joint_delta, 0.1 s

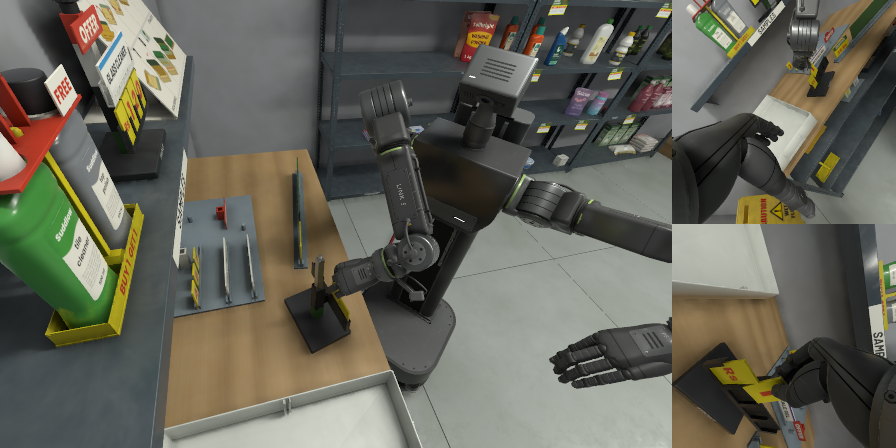R joints 136 -8 -139 92 104 -80 92, 523 -74 1014, -14 -47 -87, 89 -44 10, 0, tips 13 32 104, 20 44 106, 6 45 105, -8 35 47, -18 35 43. L joints 138 68 -114 88 128 -81 -36, 482 341 1147, 1 0 -100, -55 84 0, 81, tips 13 10 103, 18 -89 104, 3 -90 105, -11 -90 102, -24 -88 86. Torso joints 661. Base. Camera 885 118 1609, -61 -37 -70, -58 81 7

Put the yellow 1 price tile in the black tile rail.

R503542518550457525547500t501510497i498494497m499496498r500500500l500499501 L500499500499500499500500 B500500500
